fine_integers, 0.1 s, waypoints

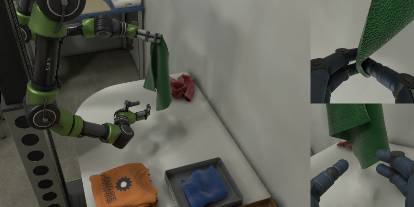R 348 -15 170, 79 59 -17, 60 -80 0, 39, tips 0 -28 146, 12 27 147, -12 27 147. L 453 75 444, 79 -61 -6, 53 73 -43, 0, tips 0 4 141, 12 -7 144, -12 -6 144. Base. Camera 61 -1103 1152, 23 72 -65, 95 -30 0
34823,-1521,17029,-20282,-6800,-17024,3871,0,-2842,14585,1152,2747,14703,-1151,2731,14670,45338,7480,44378,1842,16906,-8417,0,0,408,14069,1151,-682,14396,-1152,-606,14376,0,0,0

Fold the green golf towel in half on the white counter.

35030,-1466,17509,-19532,-7752,-16407,3874,0,-2850,14581,1151,2647,14703,-1151,2742,14664,45492,7720,44543,3667,16849,-9876,19,0,-1569,12874,1152,1090,13464,-1151,1099,13467,94,55,0
